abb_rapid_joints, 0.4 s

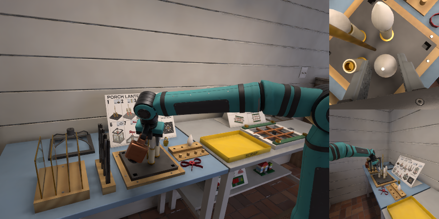R joints -31 3 100 -28 76 -90, 659 238 147, 26 -37 -89, -79 -61 2, 41. Base. Camera 78 728 555, 69 -65 -31, -67 -74 7
MoveAbsJ [-30.6,3.3,99.9,-27.6,75.9,-90.5], vmax, fine, tool0;
g_MoveTo 40.8;
Set_base [0.0,0.0,0.0];

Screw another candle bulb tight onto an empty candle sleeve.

MoveAbsJ [-26.1,-3.7,107.4,-16.4,53.5,-143.6], vmax, fine, tool0;
